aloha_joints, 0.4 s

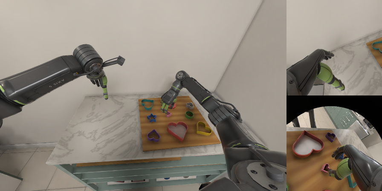R joints 54 47 -37 63 94 -107 -97, 480 -360 82, -1 0 -100, -30 95 0, 42, tips 15 18 124, 23 75 125, 6 75 125, -10 40 66, -22 39 60. L joints 98 13 -80 83 -119 89 -112, 569 -11 273, 0 0 -100, -100 0 0, 96, tips 15 12 123, 21 -106 124, 4 -106 125, -13 -107 122, -28 -104 102. Torso joints 462. Base. Camera 104 -34 582, 72 -29 -63, -37 -93 0
[1.702, 0.224, -1.398, 1.446, -2.075, 1.553, -1.959, 1.00, 0.015, 0.012, 0.123, 0.021, -0.106, 0.124, 0.004, -0.106, 0.125, -0.013, -0.107, 0.122, -0.028, -0.104, 0.102, 0.947, 0.820, -0.643, 1.091, 1.642, -1.874, -1.690, 0.44, 0.015, 0.018, 0.124, 0.023, 0.075, 0.125, 0.006, 0.075, 0.125, -0.010, 0.040, 0.066, -0.022, 0.039, 0.060, 0.462, 0.000, 0.000, 0.000]

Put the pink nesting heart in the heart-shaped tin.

[1.701, 0.225, -1.398, 1.448, -2.076, 1.553, -1.958, 1.00, 0.015, 0.012, 0.123, 0.021, -0.106, 0.124, 0.004, -0.106, 0.125, -0.013, -0.107, 0.122, -0.028, -0.104, 0.102, 0.995, 0.815, -0.731, 1.018, 1.650, -1.894, -1.835, 0.44, 0.015, 0.017, 0.124, 0.023, 0.075, 0.125, 0.006, 0.076, 0.125, -0.010, 0.040, 0.066, -0.022, 0.039, 0.060, 0.463, 0.000, 0.000, 0.000]
